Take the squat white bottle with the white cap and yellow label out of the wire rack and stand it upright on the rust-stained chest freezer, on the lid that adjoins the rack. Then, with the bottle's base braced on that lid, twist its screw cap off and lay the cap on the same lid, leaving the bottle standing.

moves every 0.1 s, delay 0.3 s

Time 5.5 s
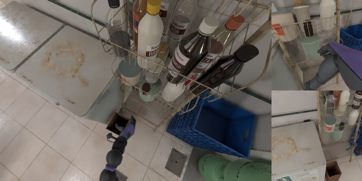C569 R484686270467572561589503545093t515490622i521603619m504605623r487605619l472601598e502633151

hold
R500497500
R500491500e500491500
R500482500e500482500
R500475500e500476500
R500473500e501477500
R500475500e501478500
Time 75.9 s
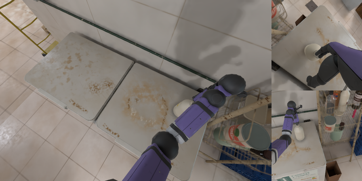C569 R592646300526578556465562430070t515505622i524590622m506590623r491531578l482532570e527615239

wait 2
R499500501
R498501502
R498503503
R498504503
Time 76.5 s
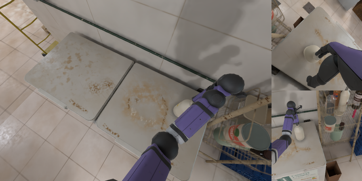C569 R591647299528580553462560430070t515505622i524590622m506590623r491531578l482532570e527615239

R499503502500501500500
hold
hold
hold
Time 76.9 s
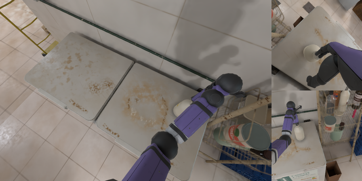C569 R591648300528580553462560430070t515505622i524590622m506590623r491531578l482532570e526615239

hold
R500501500
R500502500
R500503500
R500502500
R500502500
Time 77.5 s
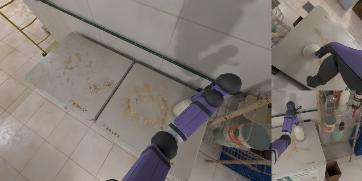C569 R591648300529580553462560430070t515505622i524590622m506590623r491531578l482532570e526615239

R500503500
R500500500
Rm500501500
hold
hold
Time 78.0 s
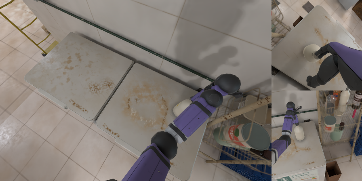C569 R591649300529580553462560430070t515505622i524590622m506589623r491531578l482532570e526615239

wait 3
R499502499
R498504498m501500499
hold
Rm501502500
hold
Ri499503500m500503501
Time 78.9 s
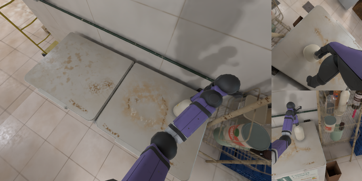C569 R590649300529580553462560430069t515505622i524589623m506589623r491531578l482532570e526616239

R499503500
R498505499
R497507498i500504499m500504500
hold
R498507499
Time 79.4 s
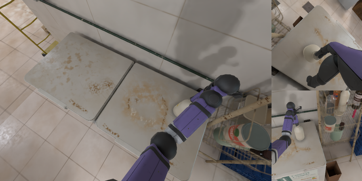C569 R590649300529580553462560430068t515505622i523588623m507588623r491531578l482532570e525616239

Ri500506499m500506501
Ri500507499m499507501
Ri500508498
R497509499m500508500
R497510498i501509498m500509500
hold
Ri501510498m500510500
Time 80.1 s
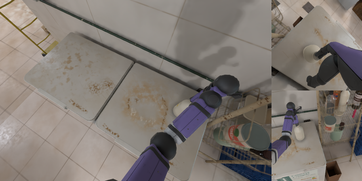C569 R590650299529580553462560430067t515505622i523587623m506587623r491531578l482532570e525616239

R497510499i501511498m500511500
Ri501512497m500512500
R497510499500499500500
R496510498501496500500i502513497m500513500
R496510499501492501500i502513497
R495510499501488501500i502513497m500513500
R495511499500484500500m499514500
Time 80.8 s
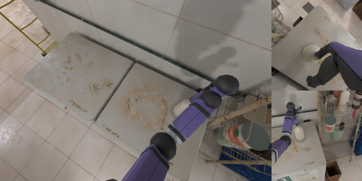C569 R590650299529580553463560429067t515505622i523587623m506587623r491531578l482532570e525617238

R494511498500481500500m499514499
R494510498501480501500i502511497
R494510499501479501500i502510498
R494510498501479501500i502508498m500514499
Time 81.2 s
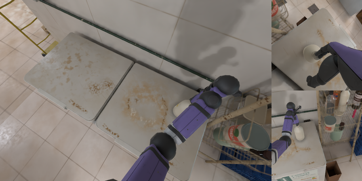C569 R589649300520580557474560425069t515505622i523589623m506588623r491531578l482532570e525617238

R494510498501479501500i501506499m500514499
R494510498501479501500i501505499m501514499
R494510499501479501500i501502500
R494510499501479501500i501501500
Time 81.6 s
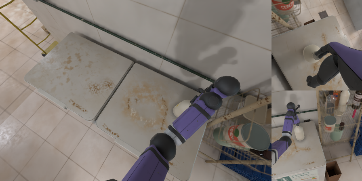C569 R587649300501580560499560420070t515505622i524590622m506589623r491531578l482532570e525618237

R494509498501479501500i501500500
R494509498501478501500i500499500
R495509498501478502500i500498500m501515499
R495509498501479502500i500496501
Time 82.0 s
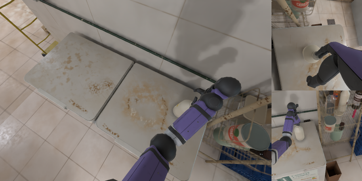C569 R585649300484580557522559423070t515505622i524590622m506589623r491531578l482532570e525618237

R494509498501479502500i500494501
R494509498501479501500
R495508497501478501500i499497500m501517500
R495508497500479502500i500504500m501518500
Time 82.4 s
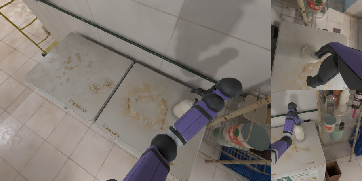C569 R584649299469581551540559430068t515505622i524588623m506589622r491531578l482532570e526617237

R496508497500482502500i500506500m502519500
R496509497500486501500i500507500m501521500
R497509497500492501500i501507499m501521499
R497509498i501507499m501522499
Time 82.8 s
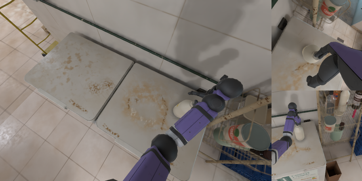C569 R582650298456581539559559445065t515505622i523584623m506586622r491531578l482532570e526617237

R497509498501499502500i501508499
Ri501509498m501523498
Ri501509498m501523498
Ri501510498m501524498
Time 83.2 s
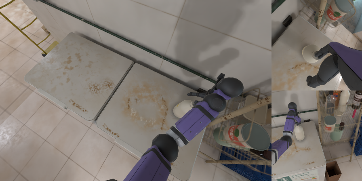C569 R582650297451581533565559452066t515505622i523586623m506587623r491531578l482532570e527617237

R496510498501497502500i501510498
R495510498501493502500i501511498m501524498
R495509498500489503500m501524497
R495509497500485503500i502510498m501525497
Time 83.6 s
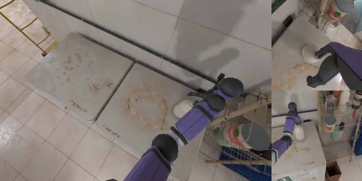C569 R581649297451581532566559453068t515505622i523587623m506588623r491531578l482532570e527617237

R495510496500481503500i502509498
R495510495501479503500
R495510495500479503500m501522497
R495509495500479503500
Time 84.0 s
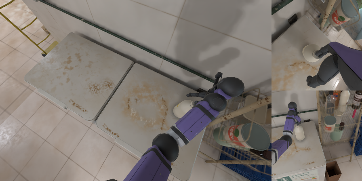C569 R580649297446581524572559464071t515505622i523591622m506591623r491531578l482532570e527616237

R496509495500478503500i503506499
R496509495500478503500i503504499m501520497
R496508496500478503500
R496508496500478503500i503503499m501519497
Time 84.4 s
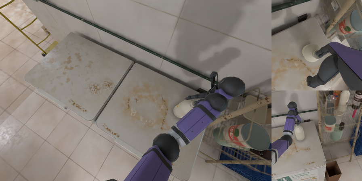C569 R580649295441581507579559485073t515505622i523593622m507592623r491531578l482532570e528616237

R496509496500478503500i503502500m500518498
R497509496499479503500i503501500m500517498
R497508496499479503500i502500500m501516498
R497509496498478502500i502500500m501516498
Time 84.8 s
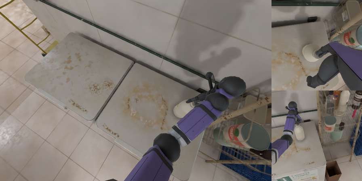C569 R580649293442581489580559509074t515505622i524594622m507593623r491531578l482532570e528615238

R497509496498478502500i501499500
R497509496499479502500m501515499
R497508496499482503500i501499500
R496509496499487502500i500498500m501514499
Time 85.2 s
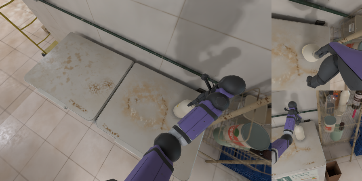C569 R580649291449581470574559533073t515505622i524592622m506593623r491531578l482532570e529614238

R496508497498493502500
Ri499499500m501513499
R497508498499499503500
Rm501512500
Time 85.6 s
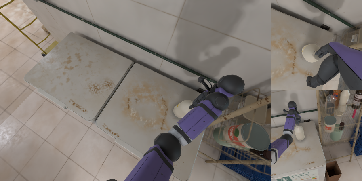C569 R581649290456581461567558546072t515505622i525590622m506593623r491531578l482532570e529614238

R496508497
R496508497m501512500
hold
R497508497499500504500m502511500
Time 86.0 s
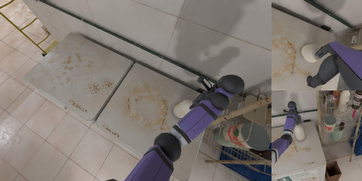C569 R581649290456581461567558547071t515505622i524590622m506592623r491531578l482532570e529614238

R497509496500500506500
R497509496501500507500m501511500
R496509496501500507500m501511500
hold
hold
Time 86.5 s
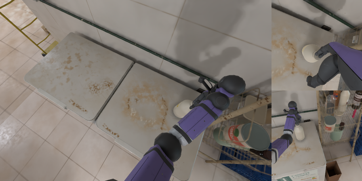C569 R581649290455581462566559547071t515505622i524590622m507591623r491531578l482532570e529614238

hold
R495510497498499502500
R494510499496499501500
R494511499495500501500
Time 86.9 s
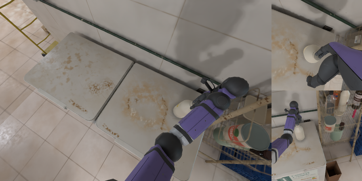C569 R581649290452580463564560548070t515505622i524590622m506590623r491531578l482532570e529613238

R494511499495500501500
Ri499501501
hold
Ri499503500m502514499
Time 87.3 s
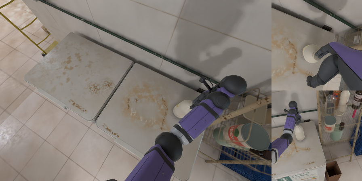C569 R581649290454580461565560547069t515505622i524589622m506589623r491531578l482532570e529613239

R494510497
Ri499505499m503515499
R495510497498496503500
R496510496498491503500i500505499
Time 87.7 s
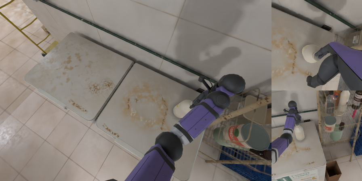C569 R581649291455580460565560546068t515505622i524587623m506589623r491531578l482532570e529613239

R496510495498486503500i500506499m503515499
R496510494498482503500
R496510494498480503500i500506499
R496510494498480503500i500506499
R497511493498480503500m501515499
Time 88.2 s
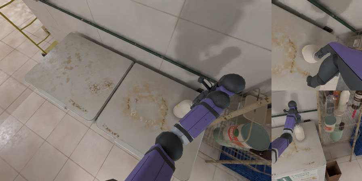C569 R582649290461580454559560554069t515505622i523588623m507589623r491531578l482532570e529612239

R497511493498479503500i501506499
R497511493498479503500
R497511494497479502500
R498511494497480502500i502506499
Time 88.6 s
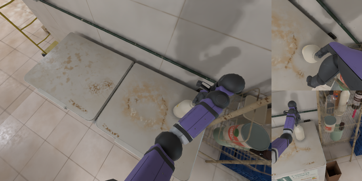C569 R583649289472580447544560567070t515505622i523589623m507590623r491531578l482532570e529613239

R498511494497480503500m500514499
R498511494497483503500i503507499
R497511494497487502500
hold
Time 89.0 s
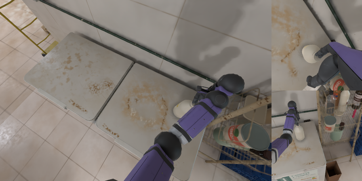C569 R585649288490580441521560578070t515505622i523589623m507590623r491531578l482532570e529613239

R495511495497497502500i503508498
Rm499514499
Ri504508498
Ri504508498
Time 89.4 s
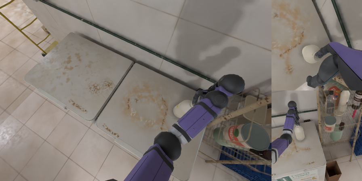C569 R585649287498580441510559580070t515505622i523589623m507590623r491531578l482532570e528614239

R496511496497496502500
R497511495497492502500i504508498
R497510495497493501500
R497510495497496501500
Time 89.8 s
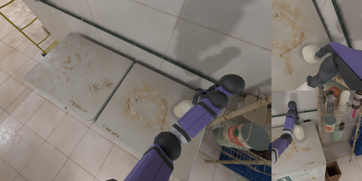C569 R585649287498580441509559580070t515505622i523589623m507590623r491531578l482532570e528614239

hold
R496511496i503506499m499514499
Ri503504499
Ri503503500
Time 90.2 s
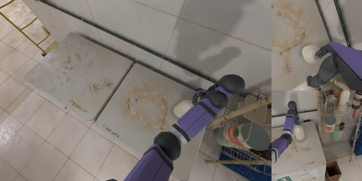C569 R586649287503581441503559581070t515505622i524590622m507590623r491531578l482532570e528614239

R496510496i503501500
R497508496i503500500
R497506496i502500500
Ri501500500
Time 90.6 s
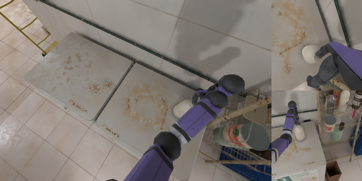C569 R586649287503581441503559581070t515505622i524589622m507590623r491531578l482532570e528614239

Ri500499500
Ri498501500
Ri498502500
Rm501514500
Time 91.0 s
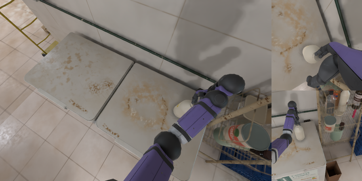C569 R586649287503580440502560580070t515505622i526588623m505591622r491531578l482532570e529613239

hold
Rm501513500
R498505497498501500500i500501500m501513500
R498502496499502499500
R498500496500503499500
R498499498500505499500
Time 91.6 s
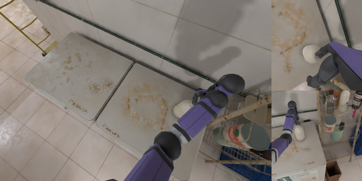C569 R586649287503580440502560580070t515505622i524589623m506591623r491531578l482532570e529613239

R497498500500508499500m501508499
R497498500500510500500m501506499
R498499500500507500500m501501500
Rm500498500
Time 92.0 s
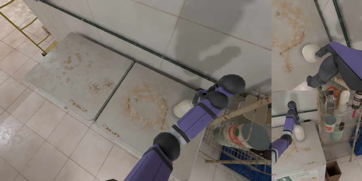C569 R585648286501580441508559580074t515505622i524590623m506597623r491531578l482532570e528614239

R500500500m499492500
Rm499491500
hold
R500500500500503500500m500496500
